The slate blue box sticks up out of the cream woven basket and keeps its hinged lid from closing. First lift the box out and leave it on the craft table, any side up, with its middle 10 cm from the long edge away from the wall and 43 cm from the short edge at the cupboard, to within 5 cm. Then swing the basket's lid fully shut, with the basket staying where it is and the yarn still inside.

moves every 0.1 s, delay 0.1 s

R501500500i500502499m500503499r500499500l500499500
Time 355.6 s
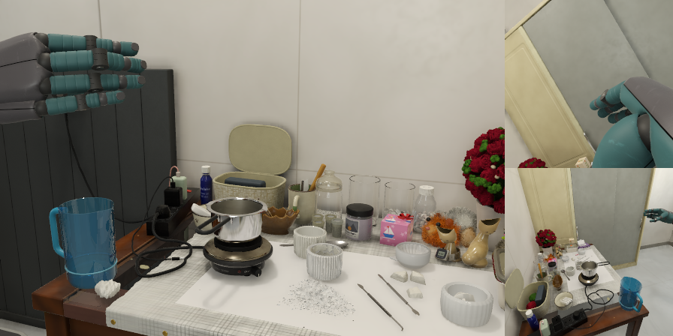C514 R462506383566516573573465442093t515490622i521603619m504605623r487605619l472601598e393510380

Rt500495498i502510495m500513496r499499500l500490505
Rt500492497r499487503l497490505
Ri501510495r497480504l495488505
Ri501510494r497480503l497483505
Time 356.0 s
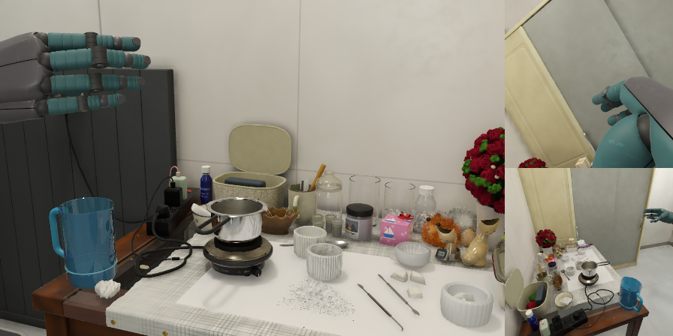C514 R462506383566516573573465442093t515483620i523614615m504617619r486594622l469591604e394510380

Rm500501500r499480501l498483504
Rr501480499l501483502
Rr502481498l504484500
Rr503481496l505485499
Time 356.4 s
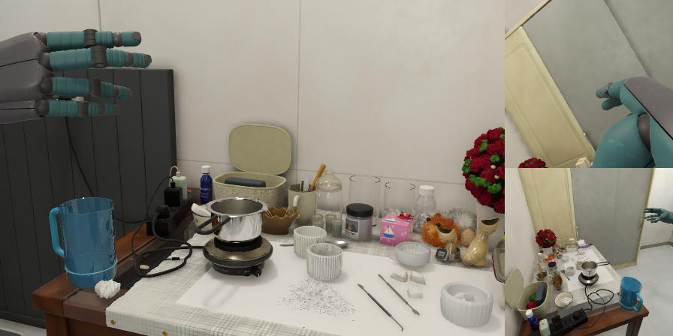C514 R462506383566516573573465442093t515482619i524621610m504618619r485569622l468570607e394510380

Rr503482495l506485498
Rr503482493l506486496
Rr502483492l506486495
Rr502484490l505486494
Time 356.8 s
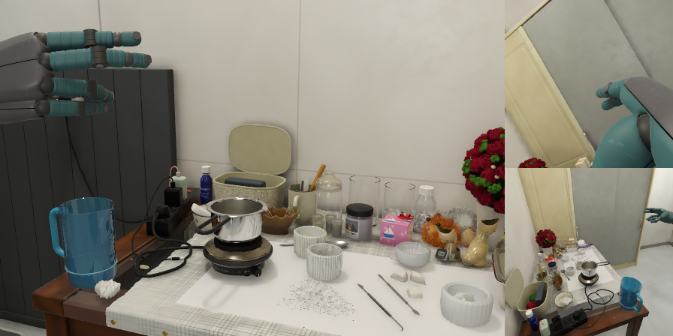C514 R462506383566516573573465442093t515482619i524621610m504618619r489546615l476551604e394510380

Rr502485489l505487493
R504503505500499502500r502487489l505488492
R509507513500497505500r501491490l504491493
R516513525499494508500r501494492l503494494
